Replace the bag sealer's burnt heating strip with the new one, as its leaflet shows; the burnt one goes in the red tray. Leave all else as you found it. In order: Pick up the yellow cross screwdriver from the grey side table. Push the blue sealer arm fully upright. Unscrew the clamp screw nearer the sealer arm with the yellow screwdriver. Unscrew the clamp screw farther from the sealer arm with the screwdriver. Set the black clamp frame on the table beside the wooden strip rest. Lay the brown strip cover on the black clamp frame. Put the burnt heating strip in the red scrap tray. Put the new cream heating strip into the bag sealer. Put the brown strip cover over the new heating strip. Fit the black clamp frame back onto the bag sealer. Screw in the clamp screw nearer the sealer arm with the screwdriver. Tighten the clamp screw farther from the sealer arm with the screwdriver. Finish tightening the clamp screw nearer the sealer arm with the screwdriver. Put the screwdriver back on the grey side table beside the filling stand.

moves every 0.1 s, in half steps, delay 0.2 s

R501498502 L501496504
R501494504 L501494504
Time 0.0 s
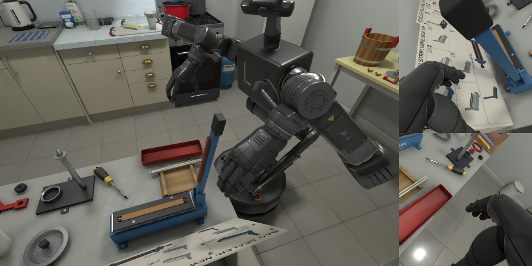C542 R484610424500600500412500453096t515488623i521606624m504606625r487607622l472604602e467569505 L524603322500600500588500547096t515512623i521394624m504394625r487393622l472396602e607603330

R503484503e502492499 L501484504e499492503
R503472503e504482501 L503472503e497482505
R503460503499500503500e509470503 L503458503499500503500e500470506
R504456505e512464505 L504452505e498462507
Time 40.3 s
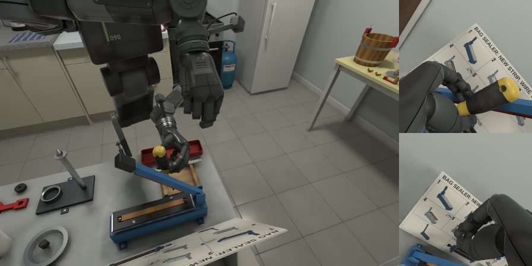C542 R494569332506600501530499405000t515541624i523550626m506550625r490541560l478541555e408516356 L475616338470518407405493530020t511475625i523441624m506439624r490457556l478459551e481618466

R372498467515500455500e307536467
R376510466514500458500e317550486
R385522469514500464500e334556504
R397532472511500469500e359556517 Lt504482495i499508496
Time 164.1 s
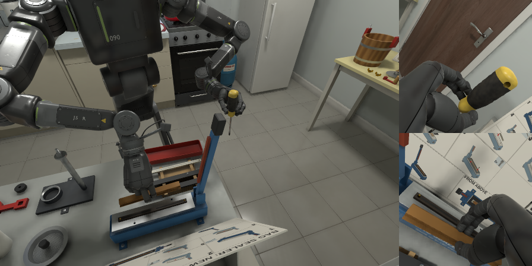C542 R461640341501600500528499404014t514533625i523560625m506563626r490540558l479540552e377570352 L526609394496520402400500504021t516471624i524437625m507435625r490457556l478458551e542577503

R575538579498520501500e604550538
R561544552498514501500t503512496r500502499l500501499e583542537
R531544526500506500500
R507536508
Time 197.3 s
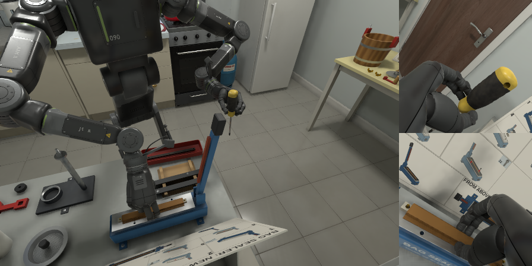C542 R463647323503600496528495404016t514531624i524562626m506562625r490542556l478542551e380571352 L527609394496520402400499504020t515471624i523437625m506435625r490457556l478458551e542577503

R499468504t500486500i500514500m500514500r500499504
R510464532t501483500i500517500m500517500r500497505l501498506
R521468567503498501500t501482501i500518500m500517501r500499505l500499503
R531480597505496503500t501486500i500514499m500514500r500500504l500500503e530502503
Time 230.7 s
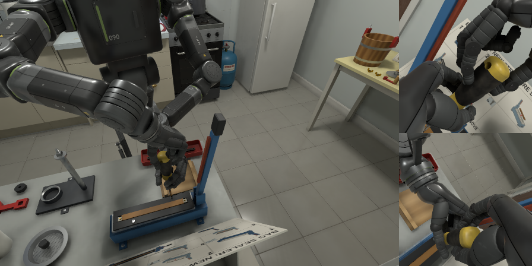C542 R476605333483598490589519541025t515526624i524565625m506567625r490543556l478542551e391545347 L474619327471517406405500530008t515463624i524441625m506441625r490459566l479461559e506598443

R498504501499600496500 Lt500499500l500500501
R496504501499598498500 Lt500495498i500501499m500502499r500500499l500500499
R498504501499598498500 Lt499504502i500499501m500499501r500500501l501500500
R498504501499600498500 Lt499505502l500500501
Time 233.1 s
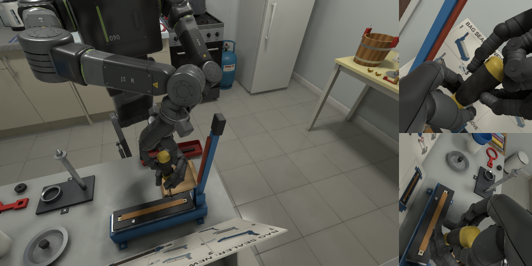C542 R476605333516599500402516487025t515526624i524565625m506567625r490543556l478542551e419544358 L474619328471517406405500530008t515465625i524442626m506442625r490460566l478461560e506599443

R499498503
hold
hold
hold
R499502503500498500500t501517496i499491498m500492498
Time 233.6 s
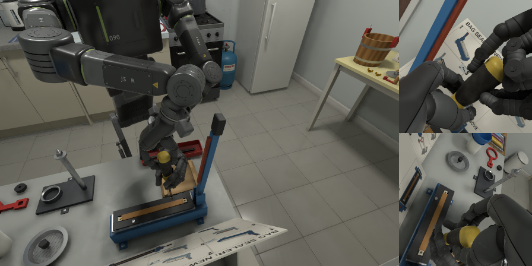C542 R476605333516599500402516487025t515526624i524565625m506567625r490543556l478542551e419544358 L474619328471517406405500530008t515465625i524442626m506442625r490460566l478461560e506599443

R501504504500494500500t501507498i499496499m500497499
R501504504500484500500t500499500i500501500m500501500
R501504502500470500500t500499500
R500500500501436502500t500499500i500502500m500503500
R500492500501402502500t500499500i500503500m500503500 L498498501
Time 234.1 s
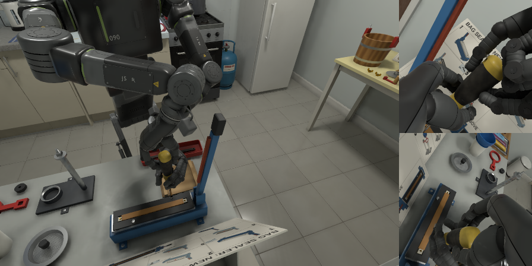C542 R476606334516599502405516472029t516524624i524567625m506568625r490543556l478542551e419543358 L474619328471517406405500530008t515465625i524442626m506442625r490460566l478461560e506599443

R501482502499382504500t500496500i500505500m500505500e445462471
R501478504499376504500t500491500i500511500m500510500r500500503l500499501e441460472
R504476505500376506500t500488500i500514500m500512500r500498506l501498505e438464476
R504478505500378506500r500499504l500498504e432472477
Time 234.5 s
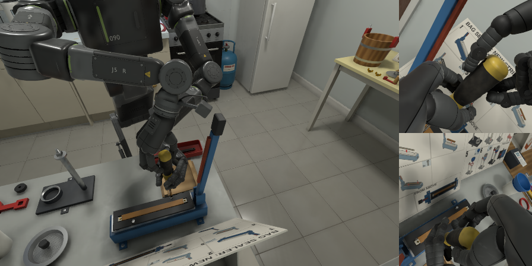C542 R476603334508599511445514417038t516520624i524573625m506574625r490543556l478542551e409537353 L474619327471517406405500530008t515465625i524442626m506442625r490460566l478461560e506599443

R504480505501380504500r500498506l501499506e431474480
R504486505502378506500e429488482
R503488503502380506500r500498503l501499504e433498486
R501496504502380506500r500500502l500500502e442506489
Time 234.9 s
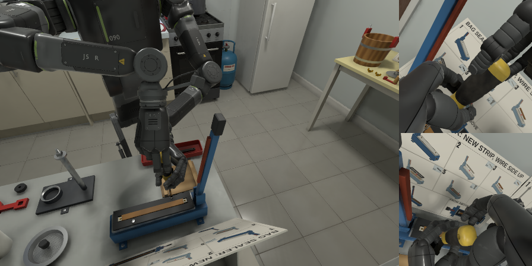C542 R477600335491599511535514407057t516511624i524583625m506583625r490541564l479540558e395533348 L474619327471517406405500530008t515465625i524442626m506442625r490460566l478461560e506599443

R501498504503386503500t499499500l500500501e456500493
R501498504503392503500r500500501
R501498504503398503500
R501498504503402503500
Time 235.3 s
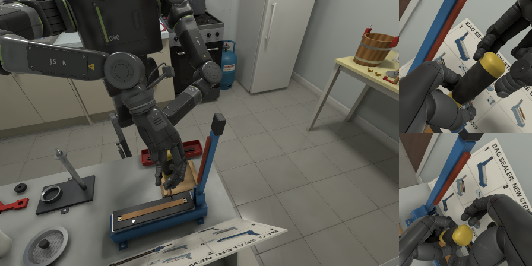C542 R476600335483598503585517451058t515510624i524583625m506583625r490540566l479539559e386533347 L474620327471517406405500530008t515465625i524442626m506442625r490460566l478461560e506599443

R501498504503402503500
R501498504503400503500e526528502
R500498506501398504500e540518506 Le497498499
R499498504501392504500
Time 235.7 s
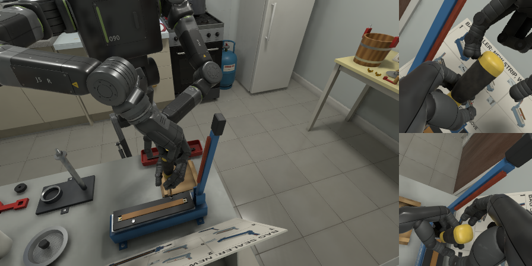C542 R476600335481598493597520516058t515510624i524583625m506583625r490540566l479539559e387539347 L474620327471517406404500530008t515465625i524442626m506442625r490460566l478461560e506599443

R497502505502384506500
R499494504502378506500e589510522
R500496506502378506500
R499496504502376506500
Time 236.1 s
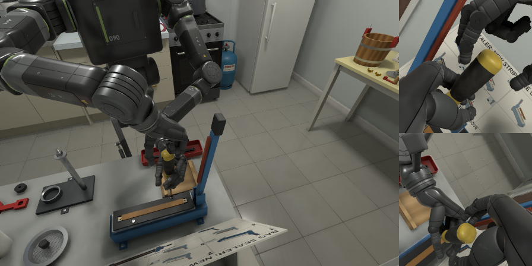C542 R476600335489598482557521579058t515510624i524583625m506583625r490540566l479539559e400542349 L474619327471517406405500530008t515465625i524442626m506442625r490460566l478461560e506599443

R497496503502376506500e599496546
R495498504500410506500
R497496503499458504500
R496500501 Lr500499500
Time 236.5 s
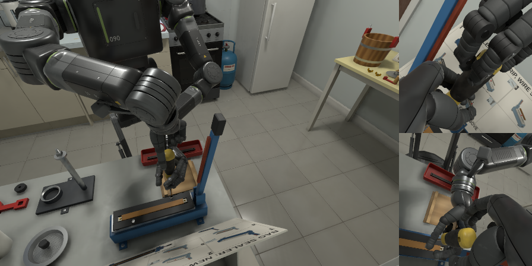C542 R477599335502598480484521597058t515510624i524583625m506583625r490540566l479539559e417542357 L474619327471517406404500530008t515465625i524442626m506442625r490460566l478461560e506599443

hold
R496498501498500501500
hold
hold
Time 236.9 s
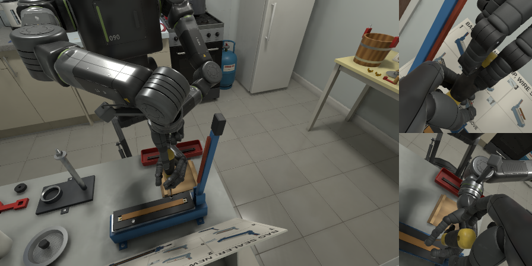C542 R477600335502598479480521596058t515510624i524583625m506583625r490540566l479539559e418542357 L474619328471517406405500530008t515465625i524442626m506442625r490459566l478461560e506599443

R506504505497496505500t500504500i500496500m500497500
R511510507496494508500t500505500i500495500m500495500
R509516508t500505500i500495500
R503516503t500505500i500495500m500496500
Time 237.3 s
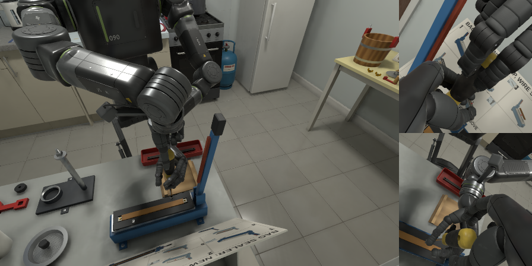C542 R478601335500598478477521595052t515513624i524580625m506581625r490540566l479539559e421542359 L474619327471517406405500530008t515465625i524442626m506442625r490459566l478461560e506599443

R498514501t500504500i500495500m500496500
R496510501500502500500t500504500i500495500m500496500 Lr500501500
R497506503t500504500i500496500m501496500
Rt500504500i500496500m501496500
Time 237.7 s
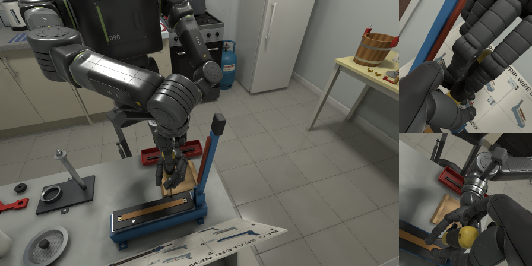C542 R478604335499597478477522595042t515518624i524574625m506575625r490540566l479539559e423544361 L474619327471517406405500530008t515465625i524442626m506442625r490460566l478461560e506599443

R499500503500502500500t500504500i500496500m500496500
Rt500504500i500496500m500496500
R499498503500502500500t500504500i500496500m500496500
R499498503499510498500t500504500i500496500m500496500
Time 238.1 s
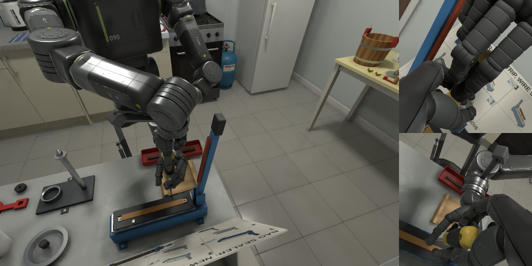C542 R478605335498597478478521595032t515522624i524569625m506570625r490540566l479539559e423545361 L474619328471517406405500530008t515465625i524442626m506442625r490460566l478461560e506599443

R496498499498550494500t500499500i500496500m500501500
R492498496497594490500t500504499i500499499m500499499e417504451
R489500493499620490500t501513497i499496499m500495498r500500498l500500498
R489502493501626489500t502521495i499493498m499491498r500500497e385500455
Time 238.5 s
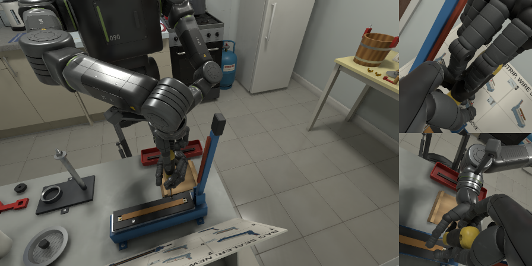C542 R478605335494597478509523597030t515522624i524566625m506569625r490540566l479539559e414545356 L474619328471517406405500530008t515465625i524442626m506442625r490460566l478461560e506599443

R494502495501624489500t502520495i499491498m499491498r500500497l501500497e392496465
R497504497499622492500r500500497
R499506498500614494500i499491498m500491497r500500497l501501498
R499506498499608496500r500500497l501501498e444474490
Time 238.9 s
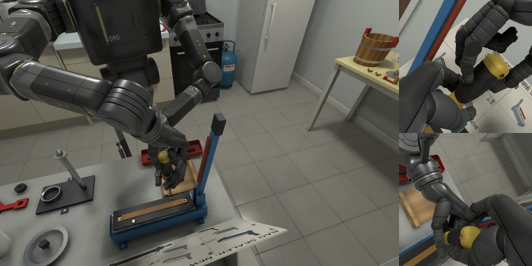C542 R476605334485598487580520557027t515525624i524566625m506568625r490540562l479539556e394544348 L474619328471517406405500530008t515465625i524442626m506442625r490460566l478461560e506599443

R500506500499600496500r500500497l500500498
R498506501499596496500l500500498
R498506501499594498500r500501497l500500498
R498506501499596498500
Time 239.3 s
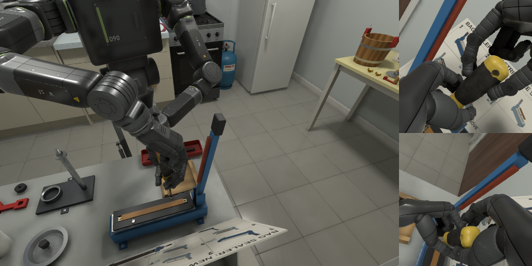C542 R476605333482598499598517491027t515525624i524566625m506568625r490540559l479540554e386538346 L474619327471517406405500530008t515465625i524442626m506442625r490460566l478461560e506599443

R498506501499598498500t503520495l500501498
R496506501497604499500
R496506501498614501500r500501499
R496506501497622499500e558494511
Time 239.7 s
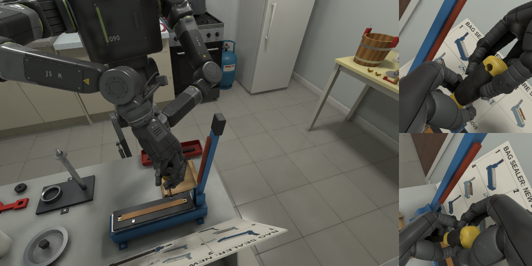C542 R476605333489599511564516425027t515525624i524566625m506568625r490541557l478541551e388534347 L474619327471517406405500530008t515465625i524442626m506442625r490460566l478461560e506599443

R496506501497626499500
R496506501497626499500r499502499l500501500
R495506504499628498500e576518522
R495506504499626498500
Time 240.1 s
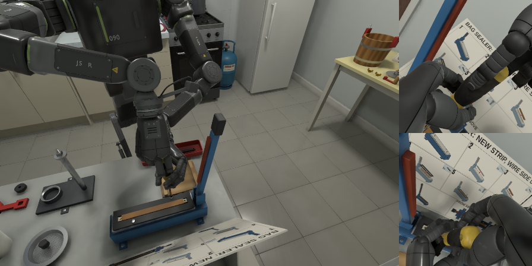C542 R476605333501599515496515401026t515525624i524566625m506568625r490542556l478541551e400534350 L474619328471517406405500530008t515465625i524442626m506442625r490460566l478461560e506599443

R495506504500626500500
R495506506500626500500e573530532
R496506508500628500500
R498506507499612498500
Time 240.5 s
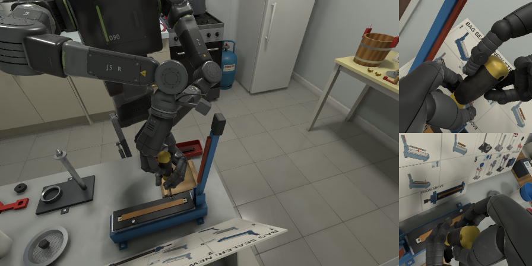C542 R476605333515599506416516448027t515525624i524566625m506568625r490543556l478542551e413538355 L474620328471517406405500530008t515465625i524442626m506442625r490460566l478461560e506599443

R498506507500568500500
R497506503501526502500
hold
hold
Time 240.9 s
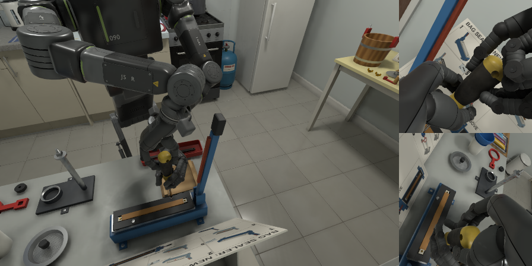C542 R476605333516599500402516486027t515525624i524566625m506568625r490543556l478542551e420542359 L474619328471517406405500530008t515465625i524442626m506442625r490460566l478461560e506599443

R498498501500500500500
hold
hold
hold
